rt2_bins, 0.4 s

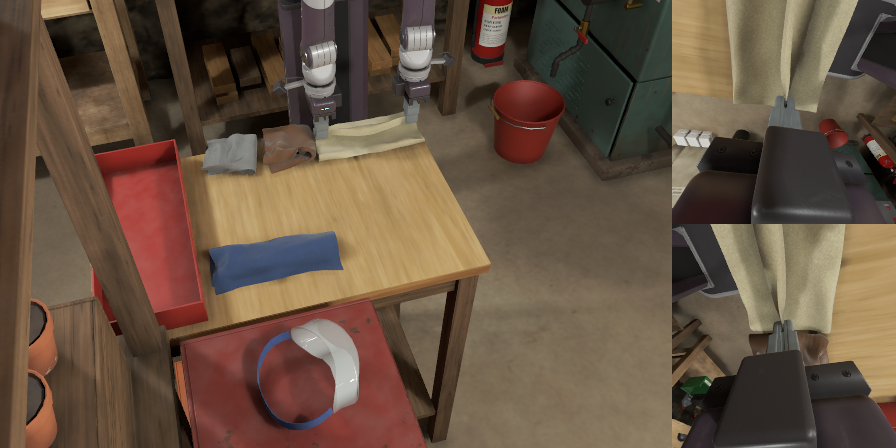R 351 -123 832, -3 -1 -100, 100 1 -3, 2. L 352 94 831, -3 0 -100, -100 0 3, 2. Base. Camera 1576 -361 1874, -66 14 -74, 24 97 -3

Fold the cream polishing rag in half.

0 127 128 127 128 127 128 251 127 128 127 128 127 128 251 128 128 128
